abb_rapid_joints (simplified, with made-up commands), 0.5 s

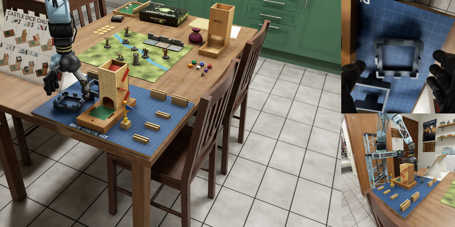R joints 25 43 27 119 -41 27 -63, 614 -28 85, -1 1 -100, -10 100 1, 127, tips 0 -76 176, 30 74 178, 0 74 178, -30 74 178. Torso joints 540. Base. Camera -424 -832 855, 78 27 -57, 35 -93 5
MoveAbsJ [25.4,43.1,26.9,119.4,-40.7,27.2,-63.1], v10, fine, tool0;
g_MoveTo 126.7;
Set_thumb [0.0,-76.2,175.7];
Set_index [30.3,74.4,178.5];
Set_middle [0.0,73.7,177.9];
Set_ring [-30.3,74.3,178.3];
Set_torso [539.9];
Set_base [0.0,0.0,0.0];

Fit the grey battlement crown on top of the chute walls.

MoveAbsJ [24.9,44.1,26.0,119.5,-41.7,25.6,-62.7], v30, fine, tool0;
g_MoveTo 126.3;
Set_thumb [0.0,-76.3,176.3];
Set_index [30.3,74.9,178.5];
Set_middle [0.0,72.8,177.8];
Set_ring [-30.3,74.0,178.3];
Set_base [-0.1,0.0,0.0];
